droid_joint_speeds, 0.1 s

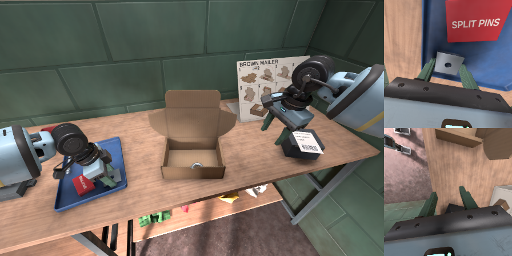R joints 104 45 -72 91 -94 95 -70, 559 -255 175, 9 11 -99, 90 41 13, 54. L joints 100 57 -94 100 85 -66 -19, 506 289 20, 10 -18 -98, 89 46 1, 58. Torso joints 451. Base. Head 0 40. Camera 172 0 526, 77 0 -64, 0 -100 0

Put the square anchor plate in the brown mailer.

[0.00, 0.00, 0.00, 0.00, 0.00, 0.00, 0.00, 0.51, 0.34, 0.00, 0.17, 0.18, 0.18, -0.41, 0.33, 0.57, 0.000, 0.000, 0.000, 0.00, 0.00, 0.00]
